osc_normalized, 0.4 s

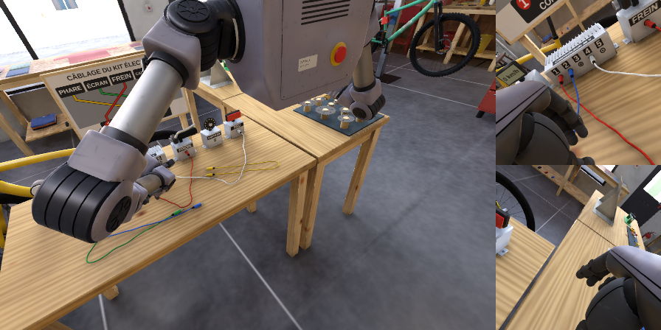R 402 -331 215, 0 2 -100, 100 0 0, 96, tips 15 -12 123, 26 106 124, 5 106 125, -16 106 122, -40 102 103. L 238 412 99, -1 -2 -100, -98 -22 1, 22, tips 15 -28 124, 22 -66 125, 5 -65 125, -11 -40 66, -27 -38 59. Base. Camera -444 392 672, 68 -37 -63, -53 -85 -7

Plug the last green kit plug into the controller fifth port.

[0.000, 0.000, 0.000, 0.000, 0.000, 0.000, -1.00, 0.000, 0.000, 0.000, 0.000, 0.000, 0.000, 0.000, 0.000, 0.000, 0.000, 0.000, 0.000, 0.000, 0.000, 0.000, 0.000, 0.000, 0.000, 0.000, 0.000, 0.000, 0.53, 0.000, 0.000, 0.000, 0.000, 0.000, 0.000, 0.000, 0.000, 0.000, 0.000, 0.000, 0.000, 0.000, 0.000, 0.000, -0.566, 0.185, -0.245]
